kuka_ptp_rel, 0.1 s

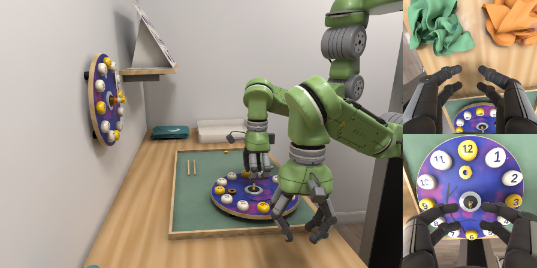R joints -32 -17 83 41 128 137 -109, 439 27 92, 0 0 -100, -2 -100 0, 35, tips 18 -25 130, 18 26 130, -18 25 130, -18 -25 130. L joints 22 -26 84 58 112 157 -100, 431 339 123, 0 0 -100, 98 -18 0, 29, tips 19 23 147, 18 -23 146, -18 -23 146, -18 22 146. Torso joints 696. Base. Camera 643 784 463, -5 -96 -29, -100 6 -2

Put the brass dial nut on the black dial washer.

R: PTP_REL {A1 0.78, A2 4.29, A3 -3.39, A4 -2.03, A5 1.34, A6 -1.95, A7 -0.47}
R: GRIP(31.7)
R: SET_thumb({thumb_x 0.0, thumb_y 3.3, thumb_z -1.2})
R: SET_index({index_x 0.0, index_y -4.0, index_z -1.4})
R: SET_middle({middle_x 0.0, middle_y -3.8, middle_z -1.4})
R: SET_ring({ring_x 0.0, ring_y 3.0, ring_z -1.3})
L: PTP_REL {A1 0.01, A2 -0.10, A3 0.06, A4 0.07, A5 -0.01, A6 0.01, A7 -0.02}
L: GRIP(29.2)
